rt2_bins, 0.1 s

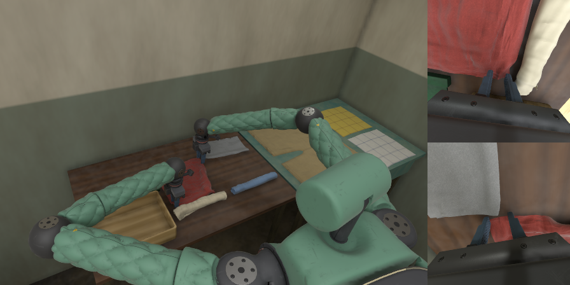R 903 57 14, 0 0 -100, -99 -15 0, 39. L 648 265 21, 0 0 -100, -99 -15 0, 26. Camera -224 486 1073, 72 -32 -62, -35 -93 7

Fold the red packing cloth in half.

0 128 128 128 128 128 128 172 128 128 136 127 129 128 195
